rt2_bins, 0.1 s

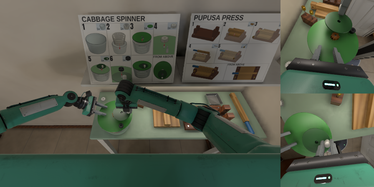R 466 70 1050, 1 0 -100, -3 -100 0, 19. L 493 223 1004, 2 -75 -66, -100 -2 0, 40. Base. Head 0 54. Camera 127 2 1703, 58 0 -81, 0 -100 0

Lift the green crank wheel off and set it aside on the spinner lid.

0 128 128 134 128 128 128 255 128 128 128 128 128 128 162 128 128 128 128 128
